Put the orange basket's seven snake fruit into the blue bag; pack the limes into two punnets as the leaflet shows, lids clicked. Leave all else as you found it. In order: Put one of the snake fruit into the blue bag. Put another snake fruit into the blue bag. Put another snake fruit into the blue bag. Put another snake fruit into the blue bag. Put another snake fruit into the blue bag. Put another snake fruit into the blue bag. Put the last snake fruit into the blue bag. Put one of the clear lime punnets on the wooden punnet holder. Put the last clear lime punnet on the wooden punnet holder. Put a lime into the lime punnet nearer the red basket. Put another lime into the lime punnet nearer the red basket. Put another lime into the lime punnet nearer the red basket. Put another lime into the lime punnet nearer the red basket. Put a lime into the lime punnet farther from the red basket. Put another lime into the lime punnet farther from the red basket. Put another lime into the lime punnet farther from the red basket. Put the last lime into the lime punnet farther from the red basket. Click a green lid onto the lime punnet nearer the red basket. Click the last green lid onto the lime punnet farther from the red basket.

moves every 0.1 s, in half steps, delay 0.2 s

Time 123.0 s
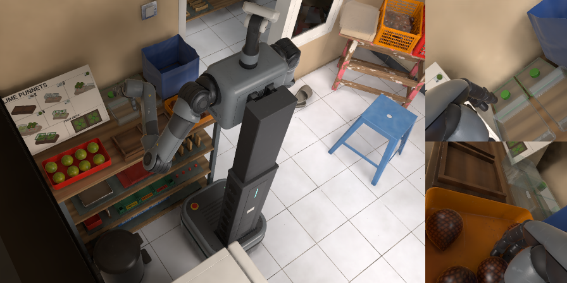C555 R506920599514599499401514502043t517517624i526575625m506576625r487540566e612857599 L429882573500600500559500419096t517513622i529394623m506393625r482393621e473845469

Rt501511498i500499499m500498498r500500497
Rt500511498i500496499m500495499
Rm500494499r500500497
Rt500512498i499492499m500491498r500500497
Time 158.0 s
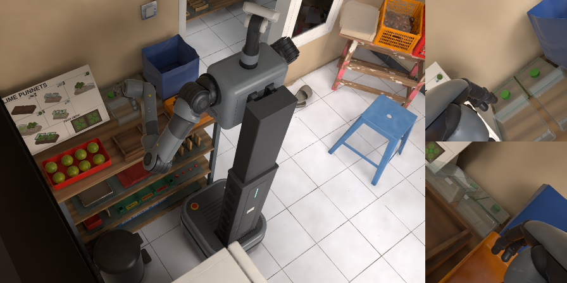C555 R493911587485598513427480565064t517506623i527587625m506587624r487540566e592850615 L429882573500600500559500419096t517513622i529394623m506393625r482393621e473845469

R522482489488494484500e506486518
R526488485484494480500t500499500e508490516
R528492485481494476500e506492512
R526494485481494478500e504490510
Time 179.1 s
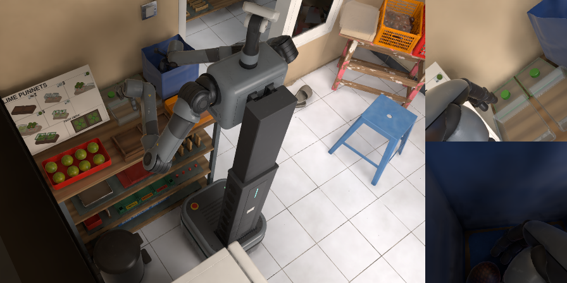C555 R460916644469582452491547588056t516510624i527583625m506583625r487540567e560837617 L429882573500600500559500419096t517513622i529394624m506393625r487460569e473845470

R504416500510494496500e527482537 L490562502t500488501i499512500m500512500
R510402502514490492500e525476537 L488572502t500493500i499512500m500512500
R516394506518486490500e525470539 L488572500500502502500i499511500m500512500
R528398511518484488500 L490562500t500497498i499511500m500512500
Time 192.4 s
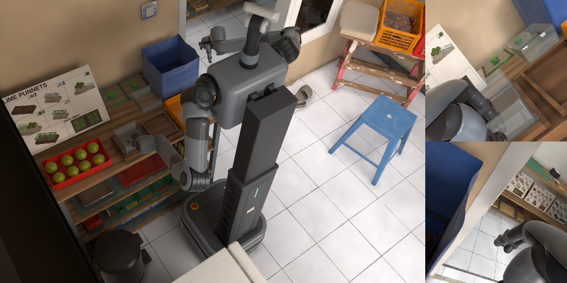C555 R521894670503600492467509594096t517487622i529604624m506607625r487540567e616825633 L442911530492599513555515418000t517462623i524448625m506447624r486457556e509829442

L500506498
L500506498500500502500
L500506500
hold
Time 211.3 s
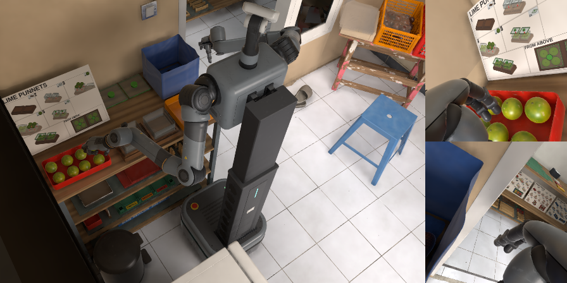C555 R521894670503600492467509594096t517487622i529604624m506607625r487540567e616825633 L399904511487599502599513489059t517491624i527415625m506415625r487459567e505850462

hold
hold
hold
hold
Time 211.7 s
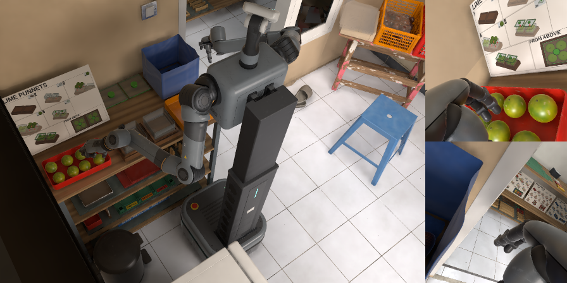C555 R521894670503600492467509594096t517487622i529604624m506607625r487540567e616825633 L398905511486599501599514491059t517491624i527415625m506415625r487459567e505851463

L500500500500498500500
L500500500500500498500
L500504502498504492500
L498508506498506486500
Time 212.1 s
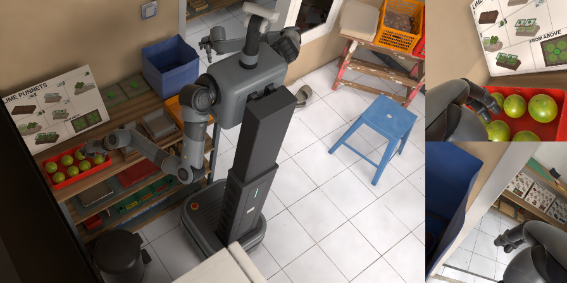C555 R521894670503600492467509594096t517487622i529604624m506607625r487540567e616825633 L398905511487599501599513491059t517491624i527415625m506415625r487459567e505851463

L496514508497508478500
L496518510497510474500
L496522512495510472500
L496528510495508476500
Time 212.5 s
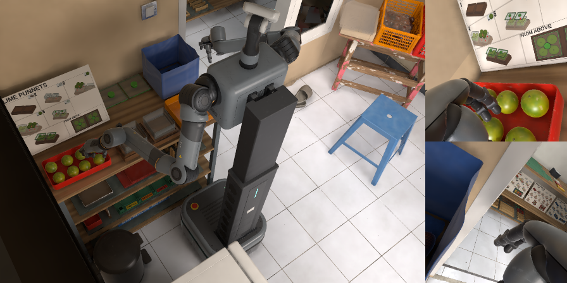C555 R521894670503600492467509594096t517487622i529604624m506607625r487540567e616825633 L398908513501600500599498485059t517491624i527415625m506415625r487459567e496848461

L498540506498506486500
L500546502500504494500
L502540500
L502528500
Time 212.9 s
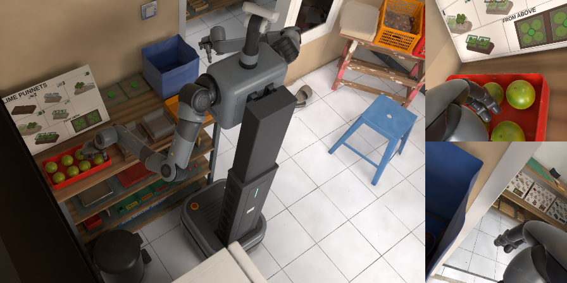C555 R521894670503600492467509594096t517487622i529604624m506607625r487540567e616825633 L398917514514599497597486481059t517491624i527415625m506415625r487459567e489848463

hold
hold
L500500500
Lt500493500i500505500m500505500
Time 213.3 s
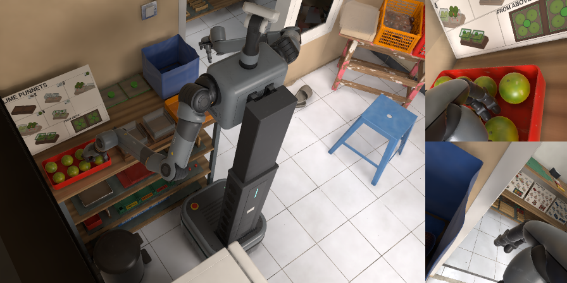C555 R521894670503600492467509594096t517487622i529604624m506607625r487540567e616825633 L398920514514599497597486481059t517491624i527415625m506415625r487459567e489849464

Lt500488500i499511500m500511500
Lt500488500i499512500m500512500
Lt500497500i500501500m500501500
Lt501494499i500501500m500500499r500500498
Lt501488498i500503499m500502498r500500497
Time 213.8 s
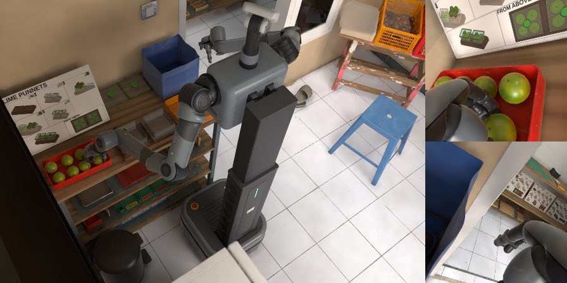C555 R521894670503600492467509594096t517487622i529604624m506607625r487540567e616825633 L398920514514599497597486481043t517484624i526423625m506424625r487459567e489849464

Li500506499m500505498
Lt501488498i499509499m500508499r500500497
Lr500500497
Lm500507499
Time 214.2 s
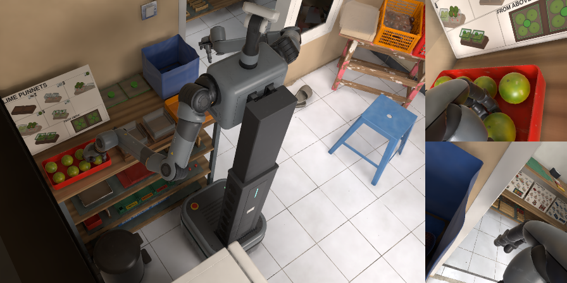C555 R521894670503600492467509594096t517487622i529604624m506607625r487540567e616825633 L398921514514599497597486481041t517481623i526423625m506424624r487459563e489849464

Lt501488498r500500497
hold
hold
Lr500499498
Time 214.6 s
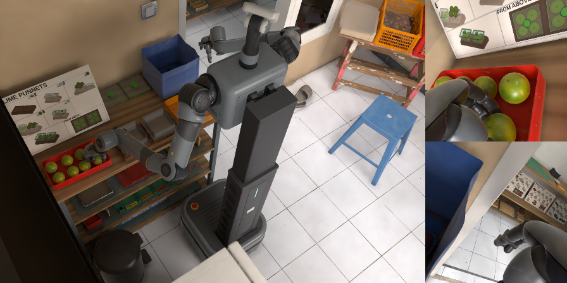C555 R521894670503600492467509594096t517487622i529604624m506607625r487540567e616825633 L398921514514599497597486481040t517481623i526424625m506425625r487459559e489849464

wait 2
L500480500r500499498
L502460500e498486482
L508440504502506506500
L518428510504514510500
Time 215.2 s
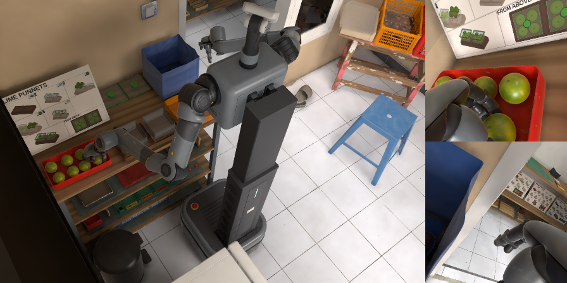C555 R521894670503600492467509594096t517487622i529604624m506607625r487540567e616825633 L398918514513599498597486481040t517481623i526424625m506425625r487458557e489848462

L535428523508522514500
L549436537510526518500
L559446545510526520500
L561456548510526520500
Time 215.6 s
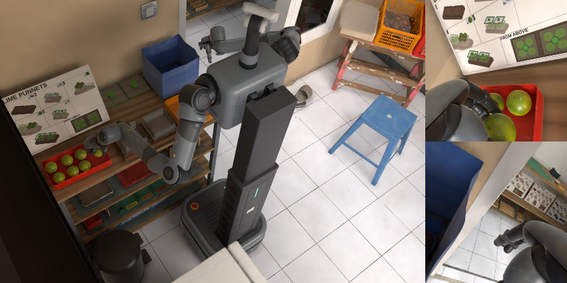C555 R521894670503600492467509594096t517487622i529604624m506607625r487540567e616825633 L403903518504600501595496468040t517481623i526424625m506425625r486457556e496843455

L563466550510526518500
L567476552510526518500
L565494552510526518500
L561516550510526518500
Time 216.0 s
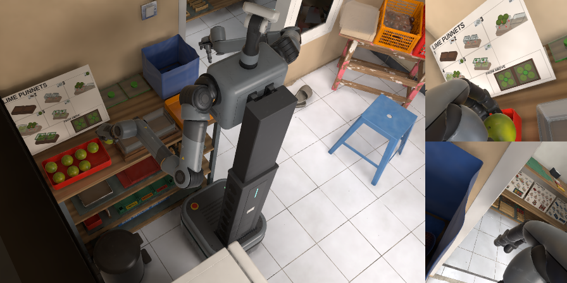C555 R521894670503600492467509594096t517487622i529604624m506607625r487540567e616825633 L416894529490599509586513450040t517481623i526424625m506425625r486457556e508841452

L545544535508524518500
L524566517506520514500
L510566508506512506500
L500554502
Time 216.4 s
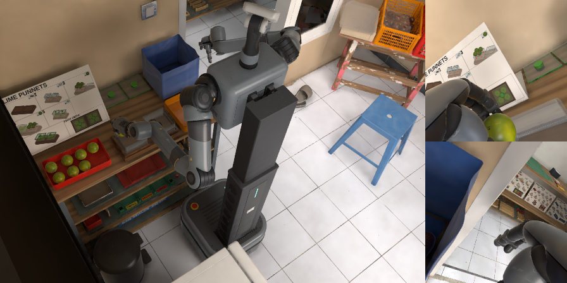C555 R521894670503600492467509594096t517487622i529604624m506607625r487540567e616825633 L428900539480596517572527436040t517481623i526424625m506425625r486457556e516843454

L496540498500500500500
L498530498t500491499i500505499m500504499
L500516498t500497500i500502500m500501500
Lt500501500i500499500m500499500
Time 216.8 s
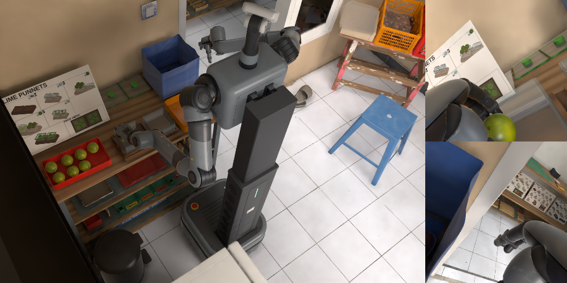C555 R521894670503600492467509594096t517487622i529604624m506607625r487540567e616825633 L428911539479596520570529434040t517481623i526424625m506425625r486457556e517846457

Lt500501500i500498500
Lt500501500i500498500m500498500
Lt500502500i500498500m500498500
Li500498500m500497500
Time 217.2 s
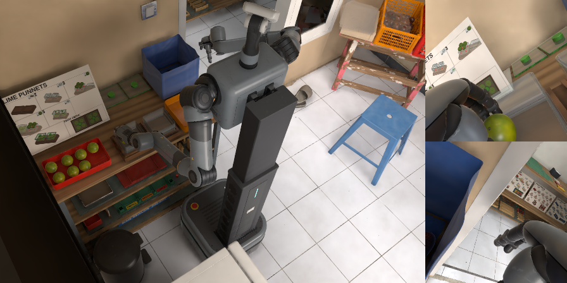C555 R521894670503600492467509594096t517487622i529604624m506607625r487540567e616825633 L428912539479596520570529434044t516483624i526422625m506423625r486457556e517846457

Li500499500m500498500r500500501
Lm500499500r500501505
Lt500501500
Lr500501505
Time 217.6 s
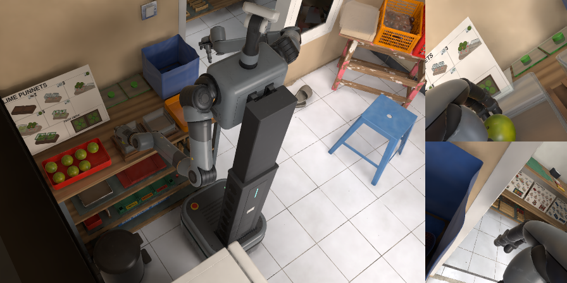C555 R521894670503600492467509594096t517487622i529604624m506607625r487540567e616825633 L428912539479596520570529434048t516485624i527420625m506420625r486458557e517846457

Lr500501505
Lr500501505
hold
hold
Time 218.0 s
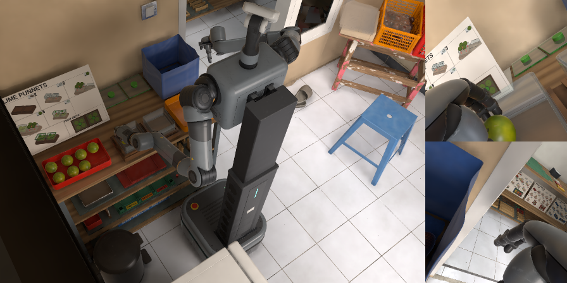C555 R521894670503600492467509594096t517487622i529604624m506607625r487540567e616825633 L428912539479596520570529434048t516485624i527420625m506420625r487459564e517846457

Lr500500501
hold
Lr500500501
L500496500
L500480500
L500460500
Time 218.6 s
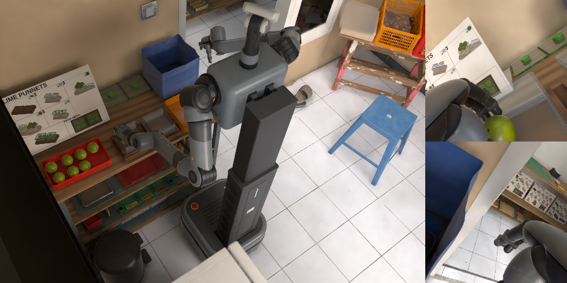C555 R521894670503600492467509594096t517487622i529604624m506607625r487540567e616825633 L428912539479596520570529434048t516485624i527420625m506420625r487460567e517846457

L500442498500498500500
L492434492498494500500t500504500i500497500m500497500
L469438475496486498500t500506500i501495500m500494500
L447450457492478496500m500495500
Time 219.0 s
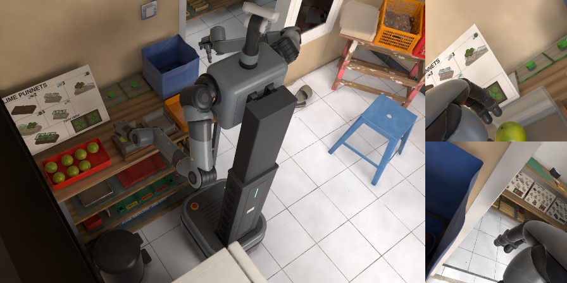C555 R521894670503600492467509594096t517487622i529604624m506607625r487540567e616825633 L427900538478596519571529436049t516486624i527420625m506420625r487460567e516842453

L431474444490476496500e470498495
L420494438492476498500e464502499
L418508434492474498500
L420514434490474498500
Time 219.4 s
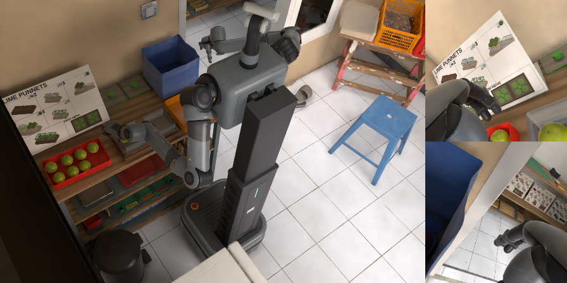C555 R521894670503600492467509594096t517487622i529604624m506607625r487540567e616825633 L413894526478597509582523448059t516491624i527416625m506415625r487460567e510841452

L422518434490474498500
L422522436490474498500
L420526438490474496500
L422528438490474496500
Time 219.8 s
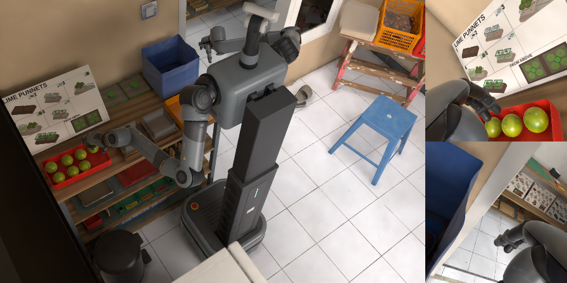C555 R521894670503600492467509594096t517487622i529604624m506607625r487540567e616825633 L395897511479598498591519464059t516491624i527415625m506415625r487460567e502845456

L426530440490476498500
L433528446490478500500e453510527
L447522457492482500500e461506521
L465514471494488500500e474506517
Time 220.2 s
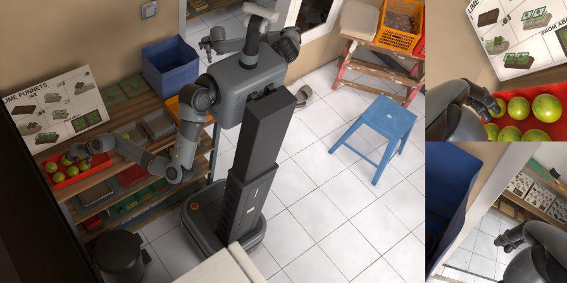C555 R521894670503600492467509594096t517487622i529604624m506607625r487540567e616825633 L379904498483598488597514480059t516491624i527415625m506415625r487460567e491848462

L486508486e490504510
Le498502504
hold
hold
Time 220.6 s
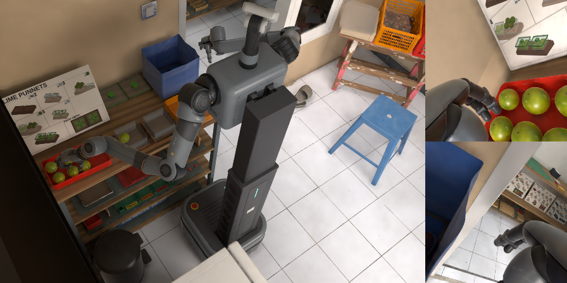C555 R521894670503600492467509594096t517487622i529604624m506607625r487540567e616825633 L374905494484598485598514485059t516491624i527415625m506415625r487460567e488849464

hold
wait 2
L494512506500492500500
L488526514500486500500
L488546516500486500500
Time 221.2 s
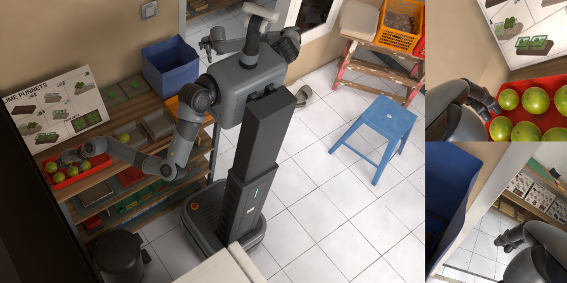C555 R521894670503600492467509594096t517487622i529604624m506607625r487540567e616825633 L374906494484597485598514486059t516491624i527415625m506415625r487460567e488850466

L490560512500490500500
L496556506500494500500
L500538500
L502520498
